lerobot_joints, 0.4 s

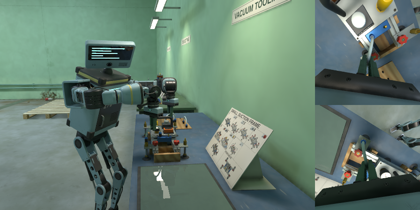R joints 113 37 -88 86 92 -94 -21, 550 -216 170, 0 -1 -100, -94 33 0, 7. L joints 111 22 -85 84 -90 95 -47, 534 91 169, 1 0 -100, -95 33 -1, 7. Torso joints 462. Base. Camera 1034 -1193 529, -41 89 -20, 91 42 -1
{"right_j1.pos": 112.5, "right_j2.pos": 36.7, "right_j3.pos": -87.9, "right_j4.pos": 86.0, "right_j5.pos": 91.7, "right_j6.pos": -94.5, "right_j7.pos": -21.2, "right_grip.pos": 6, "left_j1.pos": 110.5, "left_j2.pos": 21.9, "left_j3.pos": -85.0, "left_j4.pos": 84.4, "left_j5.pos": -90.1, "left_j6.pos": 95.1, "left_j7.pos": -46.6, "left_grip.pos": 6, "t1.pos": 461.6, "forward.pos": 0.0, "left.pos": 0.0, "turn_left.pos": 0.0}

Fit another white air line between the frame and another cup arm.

{"right_j1.pos": 111.9, "right_j2.pos": 36.8, "right_j3.pos": -88.1, "right_j4.pos": 86.1, "right_j5.pos": 91.3, "right_j6.pos": -94.0, "right_j7.pos": -21.3, "right_grip.pos": 0, "left_j1.pos": 110.0, "left_j2.pos": 21.9, "left_j3.pos": -85.3, "left_j4.pos": 84.3, "left_j5.pos": -90.6, "left_j6.pos": 94.5, "left_j7.pos": -46.7, "left_grip.pos": 0, "t1.pos": 461.5, "forward.pos": 0.0, "left.pos": 0.1, "turn_left.pos": 0.0}
